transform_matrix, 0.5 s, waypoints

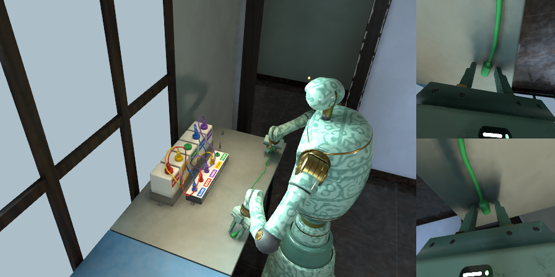R 338 -424 18, 15 -44 -89, 99 8 12, 39. L 324 287 18, 27 36 -89, -90 42 -11, 41. Base. Camera 23 1351 1346, 31 -75 -58, -92 -39 1
right matrix: -0.019 0.989 0.147 0.338 0.895 0.082 -0.438 -0.424 -0.445 0.123 -0.887 0.018; gripper: 0.039
left matrix: -0.335 -0.902 0.273 0.324 -0.834 0.419 0.359 0.287 -0.439 -0.108 -0.892 0.018; gripper: 0.041
base: 0.000 0.000 0.000

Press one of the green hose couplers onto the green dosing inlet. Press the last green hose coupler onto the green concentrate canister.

right matrix: -0.019 0.989 0.146 0.338 0.895 0.082 -0.439 -0.424 -0.446 0.122 -0.887 0.016; gripper: 0.000
left matrix: -0.335 -0.902 0.274 0.324 -0.834 0.419 0.359 0.287 -0.439 -0.109 -0.892 0.016; gripper: 0.001
